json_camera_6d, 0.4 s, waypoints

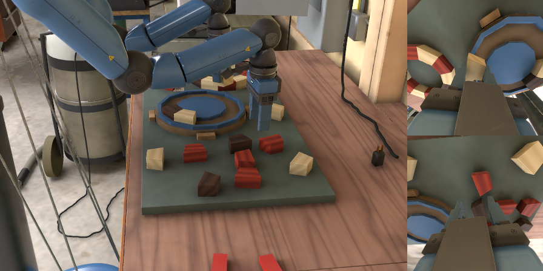R 142 -40 1232, 0 88 48, 22 47 -86, 57. L 54 -182 1464, 7 88 48, -57 43 -70, 38. Base. Camera 657, -1 -88 -48
{"right": {"position": [0.142, -0.040, 1.232], "rotation": [0.975, -0.105, 0.198, 0.224, 0.467, -0.856], "gripper": 0.057}, "left": {"position": [0.054, -0.182, 1.464], "rotation": [0.819, 0.222, -0.528, -0.569, 0.428, -0.702], "gripper": 0.038}, "base": [0.000, 0.000, 0.000]}

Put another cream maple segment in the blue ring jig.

{"right": {"position": [0.176, -0.021, 1.220], "rotation": [0.918, -0.190, 0.349, 0.398, 0.437, -0.807], "gripper": 0.057}, "left": {"position": [0.030, -0.179, 1.462], "rotation": [0.905, 0.139, -0.402, -0.418, 0.466, -0.780], "gripper": 0.001}, "base": [0.000, 0.000, 0.000]}
